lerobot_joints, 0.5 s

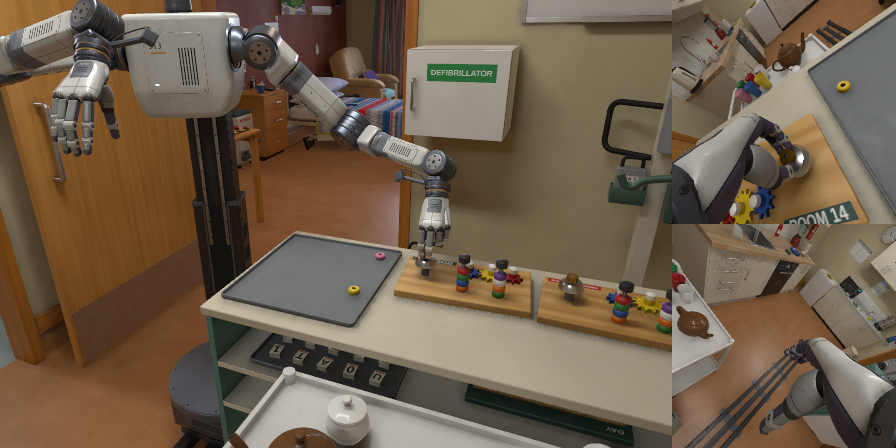R joints 88 13 -76 86 -128 90 -112, 624 21 448, 0 0 -100, 100 0 0, 96, tips 15 -12 123, 21 106 124, 4 106 125, -13 107 122, -28 104 102. L joints -13 43 37 64 75 -65 -66, 343 660 89, -1 0 -100, -98 21 1, 18, tips 14 -30 124, 24 -64 125, 6 -63 125, -10 -43 56, -22 -42 51. Torso joints 914. Base. Camera 1474 485 640, -92 -5 -39, -4 100 -2
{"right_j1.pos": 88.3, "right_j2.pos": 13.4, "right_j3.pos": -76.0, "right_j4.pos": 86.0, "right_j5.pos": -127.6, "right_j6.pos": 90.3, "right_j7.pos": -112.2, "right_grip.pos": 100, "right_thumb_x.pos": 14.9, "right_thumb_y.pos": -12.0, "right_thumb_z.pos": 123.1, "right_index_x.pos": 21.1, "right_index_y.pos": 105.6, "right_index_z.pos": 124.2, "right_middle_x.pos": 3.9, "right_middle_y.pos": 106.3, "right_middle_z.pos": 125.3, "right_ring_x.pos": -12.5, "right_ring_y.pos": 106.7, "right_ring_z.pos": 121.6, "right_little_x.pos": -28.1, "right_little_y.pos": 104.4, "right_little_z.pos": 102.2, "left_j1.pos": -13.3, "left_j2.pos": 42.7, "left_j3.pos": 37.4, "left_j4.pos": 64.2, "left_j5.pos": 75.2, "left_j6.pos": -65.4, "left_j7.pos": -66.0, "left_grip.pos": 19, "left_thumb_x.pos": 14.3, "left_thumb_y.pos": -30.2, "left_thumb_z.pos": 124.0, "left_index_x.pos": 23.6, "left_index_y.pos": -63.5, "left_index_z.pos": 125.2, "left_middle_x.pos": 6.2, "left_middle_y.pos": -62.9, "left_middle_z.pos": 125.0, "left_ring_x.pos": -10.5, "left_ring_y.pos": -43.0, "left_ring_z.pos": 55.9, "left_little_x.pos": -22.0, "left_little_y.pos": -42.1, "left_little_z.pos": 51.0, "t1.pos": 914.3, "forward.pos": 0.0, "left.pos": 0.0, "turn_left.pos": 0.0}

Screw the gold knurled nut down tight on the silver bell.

{"right_j1.pos": 88.3, "right_j2.pos": 13.6, "right_j3.pos": -76.0, "right_j4.pos": 86.4, "right_j5.pos": -127.6, "right_j6.pos": 90.4, "right_j7.pos": -112.1, "right_grip.pos": 100, "right_thumb_x.pos": 14.9, "right_thumb_y.pos": -12.0, "right_thumb_z.pos": 123.1, "right_index_x.pos": 21.1, "right_index_y.pos": 105.6, "right_index_z.pos": 124.3, "right_middle_x.pos": 3.9, "right_middle_y.pos": 106.3, "right_middle_z.pos": 125.3, "right_ring_x.pos": -12.6, "right_ring_y.pos": 106.7, "right_ring_z.pos": 121.6, "right_little_x.pos": -28.1, "right_little_y.pos": 104.4, "right_little_z.pos": 102.2, "left_j1.pos": 7.3, "left_j2.pos": 52.7, "left_j3.pos": 20.7, "left_j4.pos": 36.2, "left_j5.pos": 82.0, "left_j6.pos": -86.7, "left_j7.pos": -109.7, "left_grip.pos": 4, "left_thumb_x.pos": 15.3, "left_thumb_y.pos": -39.5, "left_thumb_z.pos": 122.0, "left_index_x.pos": 22.5, "left_index_y.pos": -59.4, "left_index_z.pos": 124.1, "left_middle_x.pos": 6.2, "left_middle_y.pos": -59.1, "left_middle_z.pos": 123.9, "left_ring_x.pos": -10.2, "left_ring_y.pos": -42.9, "left_ring_z.pos": 56.0, "left_little_x.pos": -21.5, "left_little_y.pos": -41.7, "left_little_z.pos": 51.3, "t1.pos": 914.2, "forward.pos": 0.0, "left.pos": 0.0, "turn_left.pos": 0.0}
